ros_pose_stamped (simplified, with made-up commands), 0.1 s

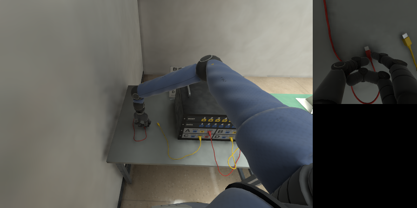R 760 -60 832, 2 -2 -100, -42 -91 1, 0, tips 0 0 169, 15 25 179, -15 -24 120. Base. Head -14 46. Camera 137 -24 1740, 67 -16 -73, -24 -97 0
pose: {position: {x: 0.7603, y: -0.0595, z: 0.8316}, orientation: {x: 0.976, y: -0.217, z: 0.011, w: 0.007}}
gripper: {position: 0.0000}
thumb: {thumb_x: 0.0000, thumb_y: 0.0003, thumb_z: 0.1689}
index: {index_x: 0.0152, index_y: 0.0253, index_z: 0.1787}
middle: {middle_x: -0.0152, middle_y: -0.0240, middle_z: 0.1200}
base: {forward: 0.0000, left: 0.0000, turn_left: 0.000}
head: {pan: -0.239, tilt: 0.806}

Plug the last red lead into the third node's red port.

pose: {position: {x: 0.7606, y: -0.0604, z: 0.8232}, orientation: {x: 0.976, y: -0.217, z: 0.013, w: 0.007}}
thumb: {thumb_x: 0.0000, thumb_y: 0.0170, thumb_z: 0.1569}
index: {index_x: 0.0152, index_y: 0.0022, index_z: 0.1706}
middle: {middle_x: -0.0152, middle_y: -0.0252, middle_z: 0.1187}
base: {forward: 0.0001, left: 0.0001, turn_left: 0.000}
head: {pan: -0.238, tilt: 0.806}
